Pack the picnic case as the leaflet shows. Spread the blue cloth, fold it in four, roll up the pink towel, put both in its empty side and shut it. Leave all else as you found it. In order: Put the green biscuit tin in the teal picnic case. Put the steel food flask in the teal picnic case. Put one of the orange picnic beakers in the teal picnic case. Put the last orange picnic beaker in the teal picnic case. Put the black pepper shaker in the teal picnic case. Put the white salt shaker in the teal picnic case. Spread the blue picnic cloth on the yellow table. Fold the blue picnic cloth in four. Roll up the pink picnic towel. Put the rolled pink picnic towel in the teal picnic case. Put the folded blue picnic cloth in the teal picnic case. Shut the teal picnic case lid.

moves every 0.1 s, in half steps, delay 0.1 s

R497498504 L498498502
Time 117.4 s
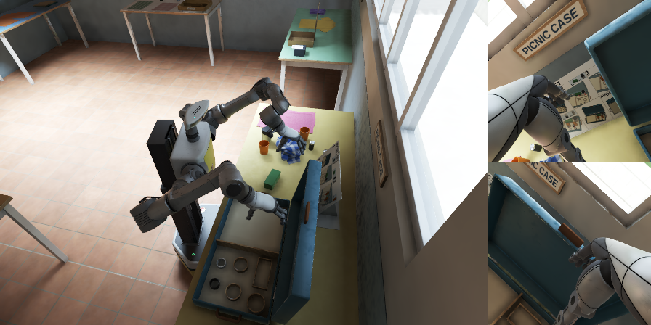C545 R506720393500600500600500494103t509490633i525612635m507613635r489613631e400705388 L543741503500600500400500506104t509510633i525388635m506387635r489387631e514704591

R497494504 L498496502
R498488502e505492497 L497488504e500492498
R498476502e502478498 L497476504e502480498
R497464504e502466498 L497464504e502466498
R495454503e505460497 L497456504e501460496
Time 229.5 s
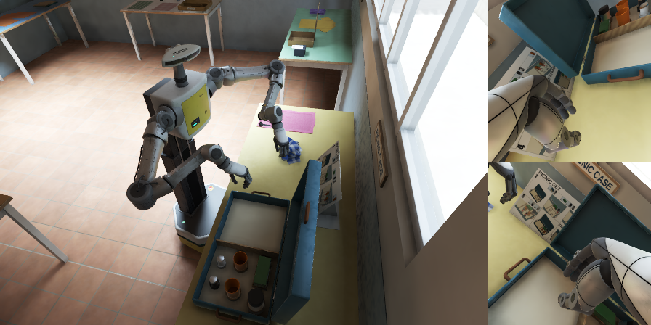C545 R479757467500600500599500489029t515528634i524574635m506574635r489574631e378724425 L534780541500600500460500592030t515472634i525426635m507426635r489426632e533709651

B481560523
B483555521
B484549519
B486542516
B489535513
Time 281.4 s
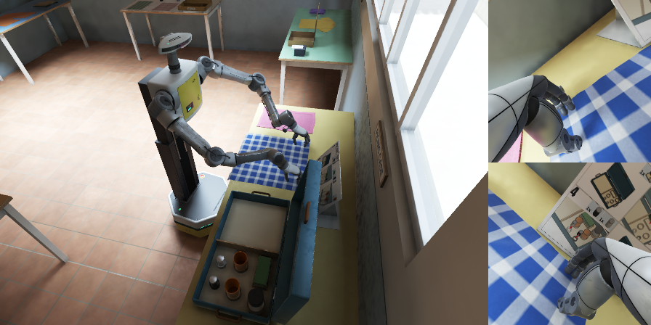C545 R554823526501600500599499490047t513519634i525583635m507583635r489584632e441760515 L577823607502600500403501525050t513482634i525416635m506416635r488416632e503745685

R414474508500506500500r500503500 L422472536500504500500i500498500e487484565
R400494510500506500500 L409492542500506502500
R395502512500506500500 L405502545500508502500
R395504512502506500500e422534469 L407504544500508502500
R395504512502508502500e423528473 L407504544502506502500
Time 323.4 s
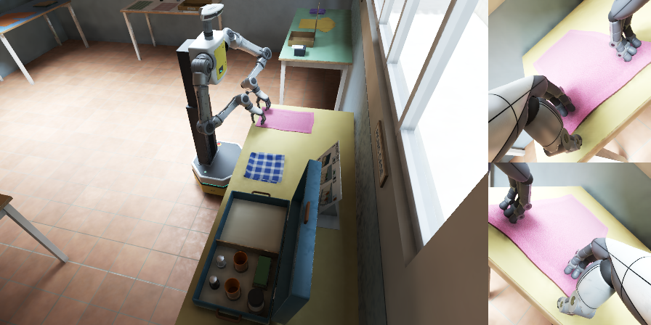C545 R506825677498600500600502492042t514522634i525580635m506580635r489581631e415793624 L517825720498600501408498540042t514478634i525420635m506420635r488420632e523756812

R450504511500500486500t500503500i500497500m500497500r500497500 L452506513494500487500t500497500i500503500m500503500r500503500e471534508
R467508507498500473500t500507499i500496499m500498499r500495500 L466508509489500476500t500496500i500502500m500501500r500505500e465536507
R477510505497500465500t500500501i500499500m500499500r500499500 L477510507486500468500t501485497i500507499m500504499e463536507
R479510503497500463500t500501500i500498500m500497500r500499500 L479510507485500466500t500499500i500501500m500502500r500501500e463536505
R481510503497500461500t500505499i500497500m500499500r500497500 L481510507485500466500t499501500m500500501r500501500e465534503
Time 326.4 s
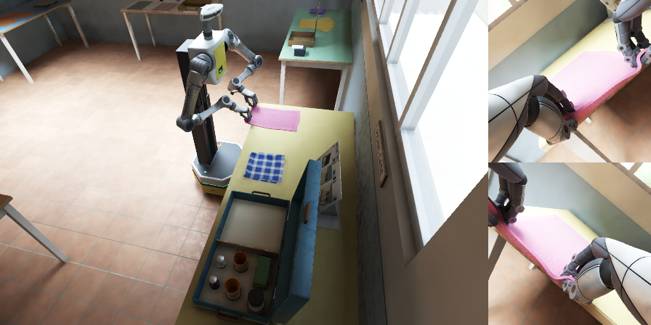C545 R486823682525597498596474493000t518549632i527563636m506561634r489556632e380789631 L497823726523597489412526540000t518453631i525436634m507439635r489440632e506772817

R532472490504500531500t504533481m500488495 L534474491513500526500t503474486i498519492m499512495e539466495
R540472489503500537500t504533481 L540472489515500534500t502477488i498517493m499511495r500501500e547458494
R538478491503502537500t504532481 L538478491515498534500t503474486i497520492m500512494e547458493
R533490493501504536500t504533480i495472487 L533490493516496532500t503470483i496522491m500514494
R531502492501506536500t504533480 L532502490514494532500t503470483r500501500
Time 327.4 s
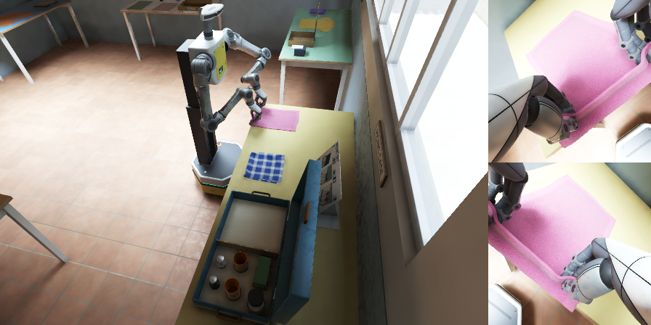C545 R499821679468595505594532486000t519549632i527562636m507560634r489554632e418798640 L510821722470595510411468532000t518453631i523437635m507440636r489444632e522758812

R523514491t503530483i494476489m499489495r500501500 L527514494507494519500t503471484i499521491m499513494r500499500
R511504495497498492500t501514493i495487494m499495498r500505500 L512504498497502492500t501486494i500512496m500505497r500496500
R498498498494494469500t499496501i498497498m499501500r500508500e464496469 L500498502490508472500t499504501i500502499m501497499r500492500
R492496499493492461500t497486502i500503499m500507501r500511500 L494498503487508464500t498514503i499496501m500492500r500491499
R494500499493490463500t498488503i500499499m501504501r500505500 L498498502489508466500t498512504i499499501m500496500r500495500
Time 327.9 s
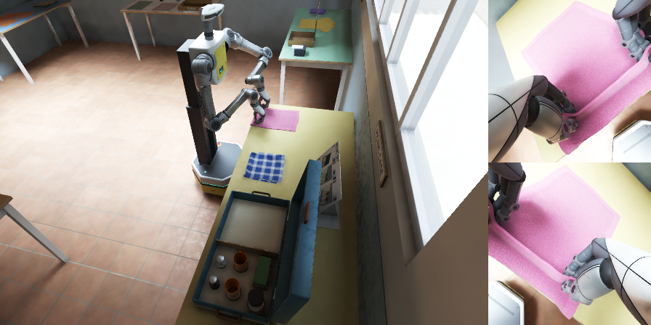C545 R503823678468594505593533485000t518546632i525564636m506561635r489561631e425798641 L514823721469595510411467532001t518454632i525437635m506438635r489438631e524756811

R498500500495492467500t498487502i500504500m501505501r500505500 L500500500488508468500t498512502i500495501m500495500r500495500e482514512
R502500500498494471500t499495500i500502500m500502500 L502502500489506474500t499504500i500498500m500498500r500497500
R500500500499494476500t499496500i500506500m500505500r500505500 L502502500491506479500t499504500i500495500m500495500r500495500
R500500498499494480500t500500499i500502500m500502500r500502500 L502502500492504483500t500499500i500499500m500499500r500499500
R500500498498496484500t499497500i500504500m500504500r500504500 L500500500494504485500t500503500i500497500m500497500r500497500
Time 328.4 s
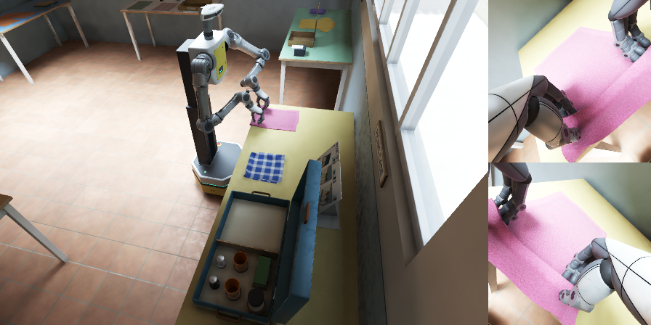C545 R504824678493600501599507491019t516532634i525568635m507569635r489569631e413797635 L516824721493600503408493540021t515468635i525431636m507431635r489430631e519760814

R502502498498498488500 L500500498494504487500t500502500
R502502500499498490500t499494500i500506500m500505500r500506500 L502500498495502489500t499505500i500495500m500495500r500495500
R502500498499498490500t500497500i500503500m500502500r500503500 L504500499495500491500t500501500i500499500m500499500r500499500
R502500498499500490500t499495500i500505500m500505500r500505500 L504500499497500494500t499503500i500496500m500497500r500496500
R502488498499500490500t500498500i500502500m500502500r500502500 L502490500497500494500t500501500i500498500m500499500r500498500
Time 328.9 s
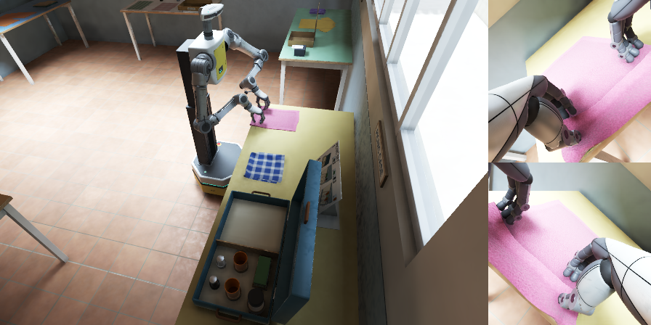C545 R506824677502600499600498493029t515528634i525574635m507573635r489574631e408796633 L517824720502600499409503541028t515472635i525427636m507427635r488427631e516762816

R500468500499500492500t499495500i500505500m500505500r500504500 L500470500495500491500t499505499i500495500m500495500r500495500e506494503
R488462502499500492500t499495500i500504500m500504500r500504500 L487462504495500491500t499507499i500495500m500494500r500495500
R466470509 L466470509t499505500
R446482513501500496500t500499500e455494502 L446482513500500498500m500498500
R435490517e447490503 L435490515500500498500
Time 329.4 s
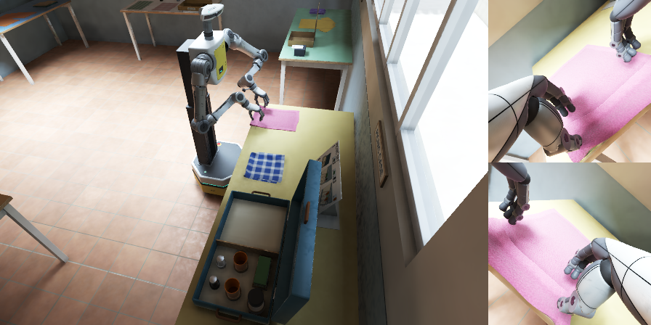C545 R502818678510600499599490493042t514521634i525580635m507579635r489580632e404796633 L513818721508600496409509541042t514479634i525421636m507420635r488420631e515762817

R448498513e455492504 L446496513
R473500506e477496503
Re496500499 L494500501500500500500
hold
hold
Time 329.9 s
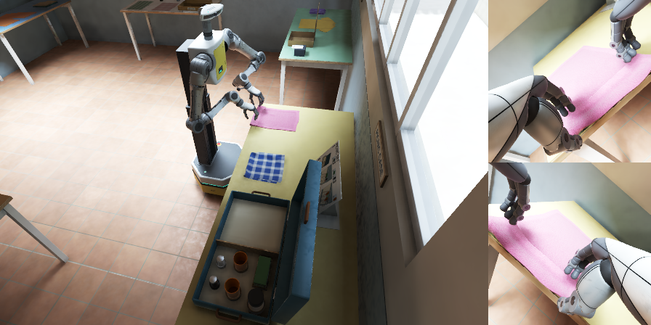C545 R494817680510599499599490493041t514522634i525580635m507580635r489581632e395794634 L505817723509599496409510541042t514479634i525421636m507420635r488420631e511766817

R498506500499500496500 L500508500498500498500
R500516498499500494500 L500516498497500494500
R502522498499500492500 L502522498497500492500
R502524498499500492500r500499500 L504522499497500492500t500499500e496504499
R500530498499500490500 L502530498495500491500e494506499
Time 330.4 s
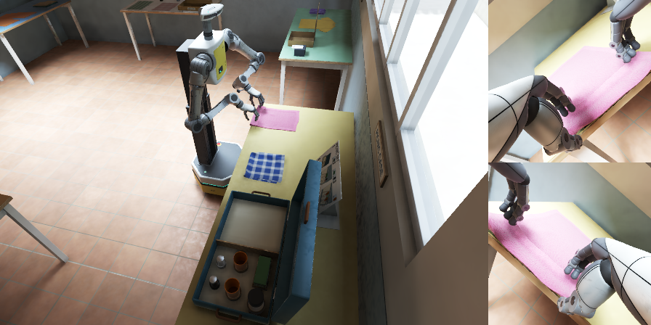C545 R495820680515599498599485493041t514522634i525580635m507580635r489581632e393794633 L506821723514599494410515541042t514479634i525421636m507420635r488420631e510768818

R496534499500500486500t500502500i500499500m500498500r500498500 L496534499493500489500t500498500i500502500m500502500r500502500
R490528499499502478500t500503500m500499500 L492528503491500481500t500495499i500503499m500501499
R486516500498502467500t501510498i500495499m500497499r500495500 L487514504488500472500t501491498i500506499m500502499r500507500
R486510502497500463500t500501500i500498500m500498500r500498500e435480515 L485510506484500468500t500499500i500501500m500500501r500502500
R486508502497498463500t500503500i500498500m500498500r500497500e441480518 L487510504485500466500t500496499i500503499m500502500r500504500
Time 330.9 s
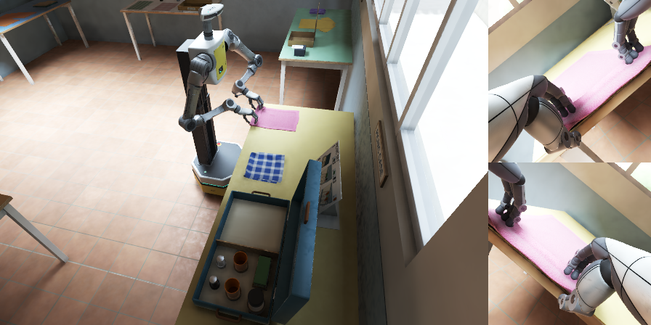C545 R495827680530595497595470492036t515526634i525578635m507578635r489577632e382791635 L506827723527595488413530539035t515473633i525423635m507421635r488423631e505772818

R490508503497500465500t501512498i499493499m500495499r500497500e451484521 L490510503486500468500t500503501i500501500m500500501r500499500
R490508503498500467500t500500501i500499501m500497500r500498500e463488519 L492506503488500472500t500499501i500503500m500504500r500501500
R492506503498500471500t500498501i500497501m500496500r500498500 L492504503489500476500t500499501i500503501m500505500r500502500
R494506501497500475500t500506499i500496500m500497500r500496500 L494504503489500478500t501496500i500504500m500506499r500504500
R496504499498500473500t500500501i500498500m500499500r500498500 L496504501489500476500t501496500i500504500m500506500r500504500e490512488
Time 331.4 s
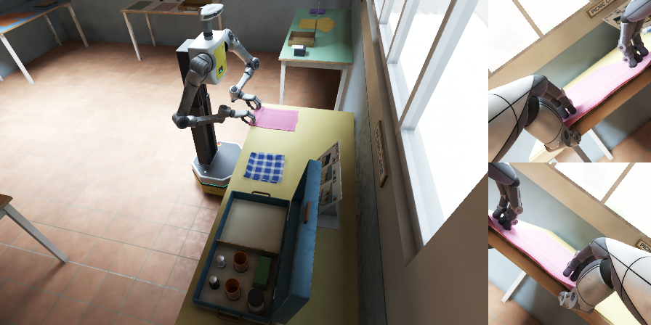C545 R493828680557582495581442494027t515530634i524573636m507574635r489573632e371787639 L504828723553582476426558534029t515472634i525427636m507426635r488427631e499777817

R496502499500498472500t500501501i500497500m500496500r500496500 L496504501489500476500t501491498i499505499m500502499r500505500
R496500499501498478500t500500501i500496500m500495500 L496500501491500481500t500500501i500501500m500501500r500501500
Rt501504500i500494500m500495500r500496500 L496498501t500499500i500503500m500503500r500503500
R500494500501500506500i500495500m500495500r500496500 L500492500503500506500t500498500i500504500m500504500r500504500
R502490500501500520500t501513496i499493497m499496498r500495500 L502490498509500519500t501495500i500505500m500505500r500505500
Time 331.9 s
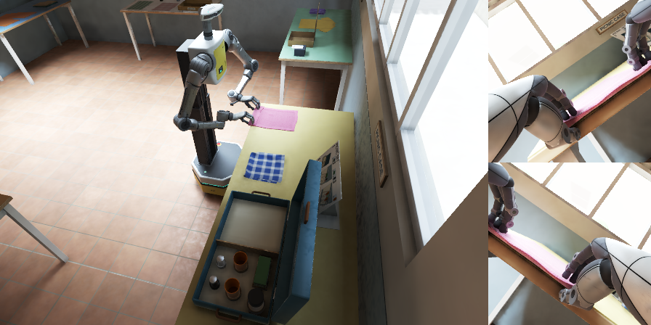C545 R493828680570571495571429494018t516534635i525568636m507569636r489568632e375786632 L504828723564571471435571529021t516467634i525430635m507429635r488431631e496779815

R504488499502500531500t503528489i498484494m499491496r500495500 L506488499512500528500i500505500m500505500r500504500e521482511
R506486497501502535500t505538481i497479491m499488495r500496500 L506488499514500530500t501497500i500505500m500505500r500504500e525478510
R508484497503502535500t504533482i498480492 L506488497516500532500t500496499i500503499m500502499e525478508
R508486499503500535500t503529484i499482492m500491496 L506488497516500532500t502480493i498512496m500506498r500505500e521480507
R504492501501498524500t503529484i498480492m500491496r500499500 L506490497511500522500t504466484i497519491m499510495e517484506
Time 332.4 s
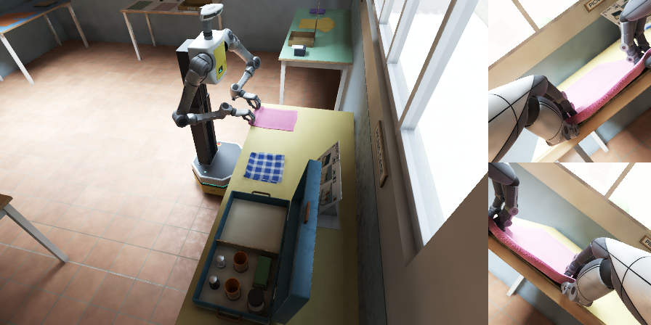C545 R494826680551586496586449493001t518546632i524563634m506563634r489561632e370788644 L505826723546586479421550535009t517462634i525437636m507436635r489438631e501775818

R500494500500500514500t503530483m500490496r500498500 L504490499505500511500t505463480i497522490m499512495
R498496500499500506500t504531483i496479491m500489496 L500494500501500504500t504464480
R494494501499500504500t504532481i496478490r500498500 L494496503502500502500t504465480i499522490
R475488507501500508500t504533481m499488495 L475488509503500506500t504465480
R458478510502502516500t504533481i492480491 L458478510508500515500t504465480i500524489m500510495r500501500
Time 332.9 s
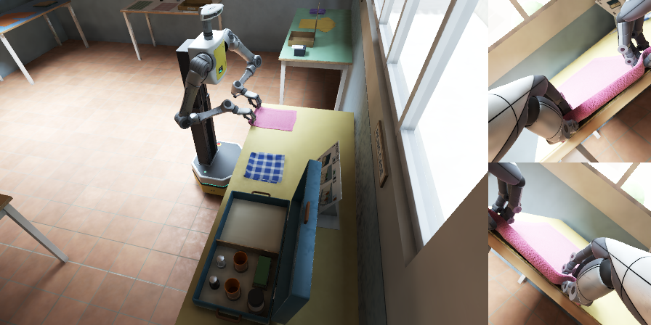C545 R494825680538592497592462493000t518547631i530561634m507563634r489559632e374789642 L505825723535592484416538538000t518455632i525438635m506439634r489442631e503773819

R473474504502502527500t504533481r500499500 L473474506511498524500t504465481m500512495r500502500e506496499
R503474496502500533500t504533482m499487495 L502476498514500528500t504465480i493522490e529482494
R527476492503498537500t504533481r500499500 L529478494516500532500t504465480e544470492
R538478489503500539500t504533481m499486494 L538478491517500535500t505465480i494524489r500501500e548464489
R538484489502502541500t504534481i489481492r500499500 L540484491517498535500t504465480e549462485
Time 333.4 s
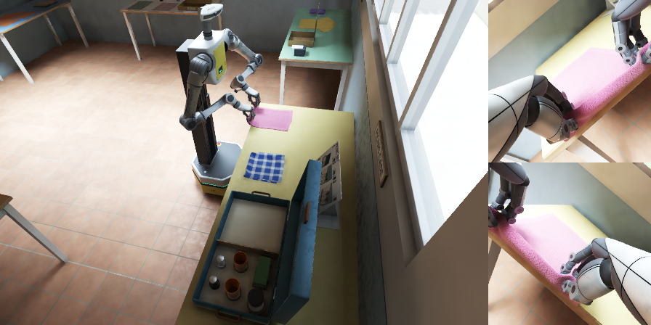C545 R491819681514599500599486492000t518548632i532560634m506564635r489558632e383793641 L503819723512599494410513541000t518454632i525438635m507439634r489444631e506770818

R536492491502504541500t504534481 L536492491515496534500t505464480m499512495e547462482
R534504491503506539500t504533481i491477490m500486494r500499500 L533504493515492534500t505464480
R534512489503508539500t504532481i496472488 L535512493515490534500t505464480m499513494r500501500
R534516489503510539500t504532480e596508520 L535516493515490534500t505464479i493524489
R534518489505510539500t504532481r500499500e599498498 L535518493513490536500t505463479
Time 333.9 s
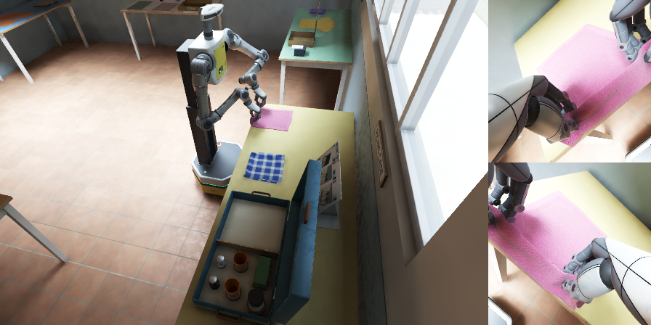C545 R499820679479598503597521488000t519550632i528563636m507561635r489556632e410799646 L510820722480598507409479535000t518455633i528439635m507438635r489445632e517762814

R534518487505510537500t504533480e597492483 L535520493513490536500t505463479
R532516486505510533500t504532481i493474488e586488474 L533518493512492532500t505464480
R520510489501504508500t502522488i494480491m499491496r500502500e541490469 L523510497503496506500t503474487i498519492m499508496r500498500
R507502493497498481500t500505498i496490496m499496499r500504500e488494468 L508502501495502481500t500491497i500509497m500504499r500495500
R497496495493494467500t498488502i498500499m500503500r500509500 L497496504490506468500t498508501i500498499m500496500r500491500
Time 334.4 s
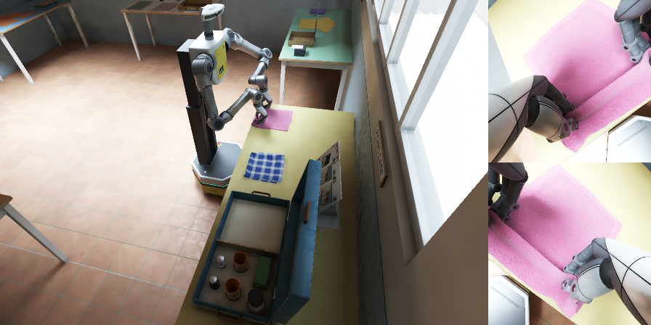C545 R506824678459591507590542485000t519550632i527564636m506561635r489557632e430798643 L517824720460591512414459529000t518454633i525438636m506439635r489444631e523757810

R496496497493494465500t498489503i498497499m501500500r500505500 L497496504489508466500t499507502i500501500m501500500r500495500
R501498496496494469500t498486503i499500499m501503500r500505500 L502500502490508470500t498510501i500498499m500497499r500495500
R503500496498494473500i499500499m500502500 L504500499491506477500i500499500m500499500r500498500
R505500497499496480500t498491500i500505500m500505500r500505500 L504500499493504481500t499508500i500495500m500495500r500495500
R502500498498496484500t500500499i500501500m500501500r500501500 L504500499492504483500t499505500i500498500m500498500r500498500e493502509
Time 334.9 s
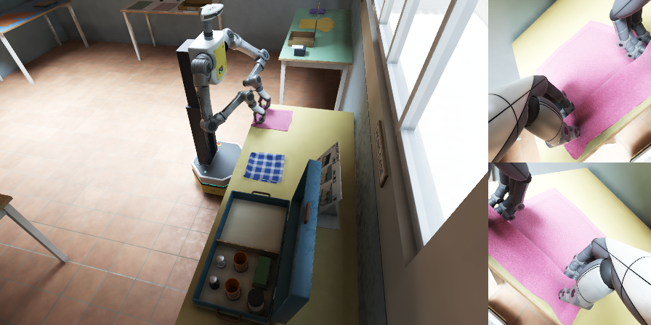C545 R507824677484599501598516489014t516534635i524564635m507565635r489565632e419797636 L518824720485599506409483537014t516465634i525436635m506436635r489435631e518761813

R502500498498496486500t500499499i500504500m500503500r500503500 L502500500494504487500i500496500m500496500r500495500
R500500500498496486500 L502500500495504489500i500498500m500498500r500497500
R502500498500498488500t499496500i500506500m500506500r500506500 L502500500495502489500t499503500i500495500m500495500r500495500
R502500498499498490500t500498500i500503500m500503500r500503500 L502500500495502491500t500502500i500498500m500498500r500498500
R504500499499498492500t499495500i500504500m500505500r500505500 L504500499497502494500t499505500i500495500m500495500r500496500
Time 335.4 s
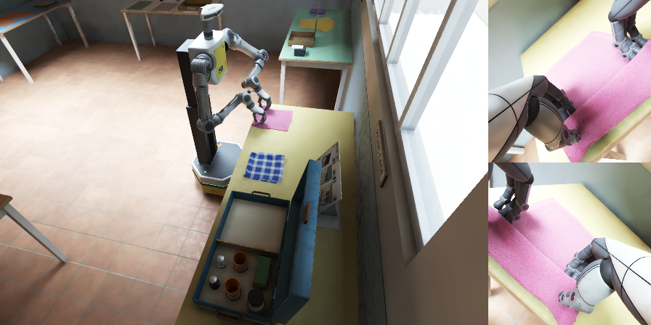C545 R508824676496600500600504491024t515530634i524570635m507571635r489571632e414797634 L519824719496600502408496540025t515471634i525430635m507430635r488429631e516762815

R504496499499498494500m500502500r500502500 L504496499497502494500t500503500i500498500m500498500r500499500
R502480498501500496500t499493500i500505500m500505500r500505500 L502480498t499505500i500496500m500496500r500496500
R496464499501500496500t499491499i500507500m500507500r500507500 L498464502499500496500t499508500i500494500m500494500r500493500
R479462505501500492500t499494500 L479462505497500494500i500494500m500494500
R458470510499500490500t500499500 L458470510495500489500t500502500e487510506
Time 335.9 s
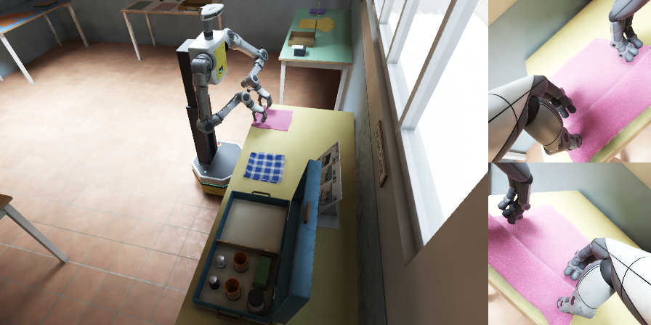C545 R509819676501600500600499492041t514521634i524578635m507578635r489579632e413796633 L520819719501600500409501541040t514479634i525423635m507423635r488422632e516762816

R441482514498500486500 L441482516496500487500e477522507
R439490516498500486500 L437490515496500487500t500498500e471528506
R458496510 L456496510
L483500504498500498500
R498500500500500500500
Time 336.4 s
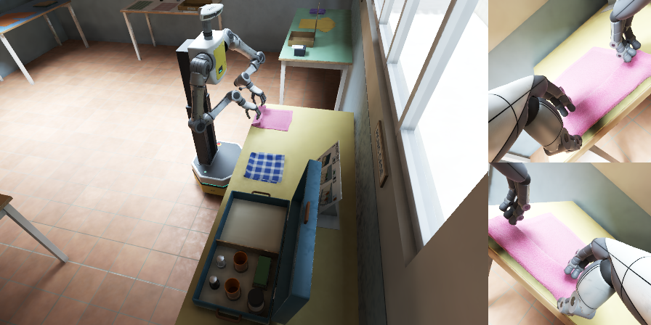C545 R498816679510599499599490492042t514521634i525580635m507580635r489581632e399795634 L509816722509599496409510541042t514479634i525421635m507420635r488420632e510767818

hold
L498498500
hold
hold
R498500500
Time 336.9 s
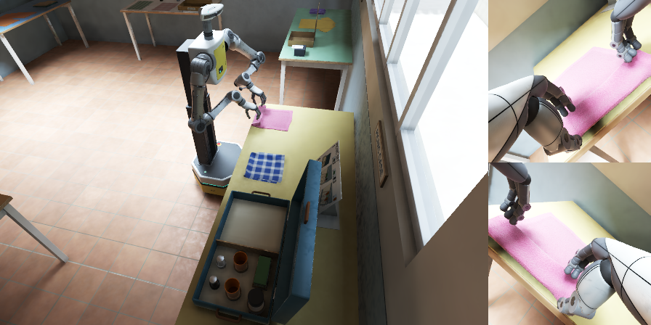C545 R497816679510599499599490492042t514521634i525580635m507580635r489581632e399795634 L509816722509599495409510541042t514479634i525420635m507420635r488420632e510767818

L498498500
hold
hold
hold
R498508498501500496500 L498508498498500498500
R499516496501500494500 L501516496499500496500
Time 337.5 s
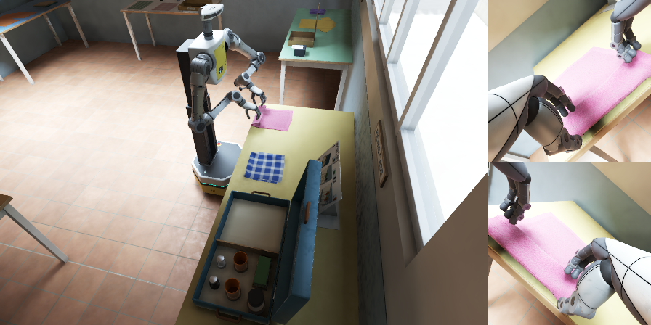C545 R497816679510599499599490492042t514521634i525580635m507580635r489581632e398795634 L509816722509599496409510541042t514479634i525420635m507420635r488420632e510767818

R499522494499500494500 L501522494499500494500
R499522494499500494500e486492486 L501522496497500494500
R492530497499500492500e475492490 L494530499495500491500
R486534502500500488500t500502500i500499500m500499500r500499500 L486534502494500487500t500499500r500501500
R481528503499500478500t500504500r500496500 L479528505491500479500t500495500i500503500m500501500e473522504
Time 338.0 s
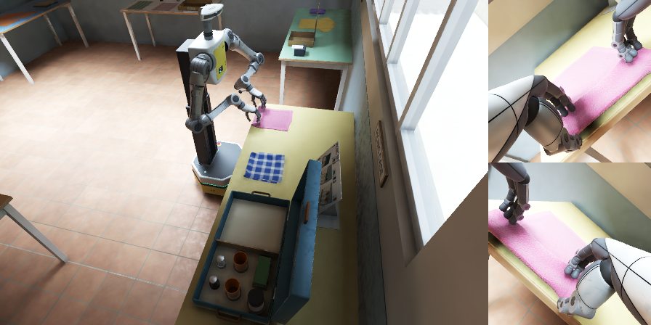C545 R498822678516599498598484492042t514521634i525580635m507580635r489581632e394793632 L510821721514599493410516541042t514478634i525420635m507420635r488420632e507769818

R479516503497500467500t501509499i500496500m500498500r500494500 L479516507488500472500t500498500i500502500r500502500
R479510503497500461500t500501500i500499500r500499500 L481510507484500468500t500497500i500502500r500504500
R481508503498500459500t500505500i500497500m500497500r500498500 L483510506485500466500t500501500m500501500r500501500
R483510504497500461500t499496501i500501500m500499500r500502500e435480533 L483512506485500466500e472522498
R483512504497500463500t500499500i500500501m500499500r500499500e450482527 L483510504485500466500t500499500i500502500m500502500r500501500e477520495
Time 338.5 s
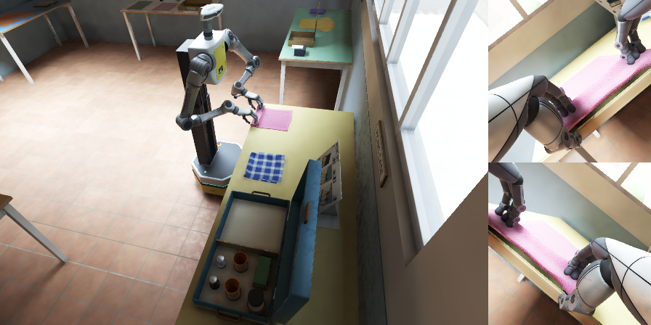C545 R494826678542591496591458493034t515527634i525577635m507578635r489577632e376789637 L506826722538591483417541537037t514475634i525423635m507421635r488423632e499775819

R485512504497500467500t500498500i500499500m500498500 L487508504486500470500i500501500m500501500r500503500e481516493
R488510502498498469500t500502500i500499500r500497500 L490506503487500474500t501490498i499505499m500502499r500505500
R494506501498498471500t500503500i500496500m500496500 L492506503487500476500t500498500i500503500m500503500r500503500
R496504499498498471500t500507499i500495499m500498499r500496500 L494504501487500474500t500498500i500504500m500504500r500503500
R496504499498500469500t500500501i500499500m500499500r500498500 L498504502488500472500t500499501i500503501m500504501r500502500
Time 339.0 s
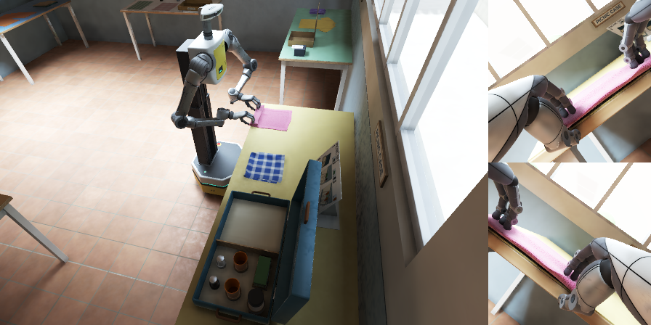C545 R492828679566575494575434495032t515527634i525576636m507575635r489575632e370786636 L504827722560575473431566531029t515470633i525426635m507424635r488427632e494780818

R496502499500500470500t500502500i500498500m500496500r500496500 L496504501487500474500t500497500i500505500m500505500r500504500
R498496500500500486500t500503500i500496500r500496500 L498498502494500487500t501496500m500505500r500504500
R502492500501500504500t501505500m500495500r500495499 L500492500503500505500t500495499i500505499m500502499r500505500
R502490500501500518500i500495500m500495500r500496499 L504488499510500518500t502482495i499511497m500505498r500505500e517486508
R504486501503500525500t501503500i500496500m500495500r500496500 L504488499511500524500t500500501i500503500m500503500r500503500e521484511
